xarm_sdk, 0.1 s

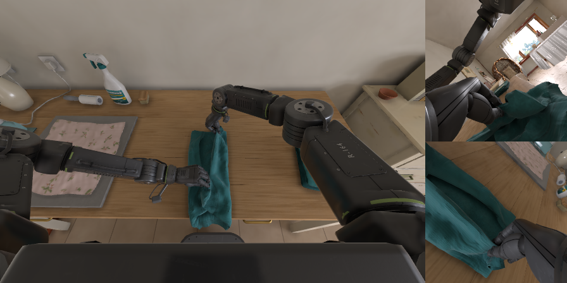R 580 -23 843, -3 -39 -92, 7 92 -39, 0, tips 14 34 106, 19 45 106, 3 42 106, -10 38 102, -23 40 92. L 319 23 868, 0 -63 -78, 0 78 -63, 0, tips 12 -32 104, 18 -42 106, 3 -40 106, -10 -38 102, -24 -40 92. Base. Head 0 54. Camera 127 1 1403, 58 0 -82, 0 -100 0
right.set_servo_cartesian([580.4, -23.0, 842.9, -157.0, 0.0, 175.5])
right.set_gripper_position(0)
right.move_thumb(13.8, 34.3, 105.8)
right.move_index(18.5, 44.9, 106.3)
right.move_middle(3.5, 41.7, 106.4)
right.move_ring(-10.3, 38.2, 101.7)
right.move_little(-23.4, 39.8, 92.1)
left.set_servo_cartesian([319.2, 22.9, 867.5, -141.1, 0.2, 179.9])
left.set_gripper_position(0)
left.move_thumb(12.0, -32.0, 104.2)
left.move_index(18.3, -42.1, 105.5)
left.move_middle(3.0, -39.8, 105.9)
left.move_ring(-10.1, -38.4, 101.7)
left.move_little(-23.5, -39.7, 91.9)
base.move(0.0, 0.0, 0.0)
head.move(-0.1, 54.4)

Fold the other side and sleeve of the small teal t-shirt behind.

right.set_servo_cartesian([580.1, -14.3, 836.7, -154.7, 0.1, 176.1])
right.move_thumb(17.9, 74.1, 82.1)
right.move_index(15.2, 22.0, 95.0)
right.move_middle(4.3, 29.5, 99.0)
right.move_little(-23.3, 39.7, 92.1)
left.set_servo_cartesian([318.8, 28.7, 860.7, -140.1, 0.2, 179.9])
left.move_thumb(17.9, -66.9, 83.3)
left.move_index(15.2, -21.3, 94.1)
left.move_middle(4.3, -28.3, 99.0)
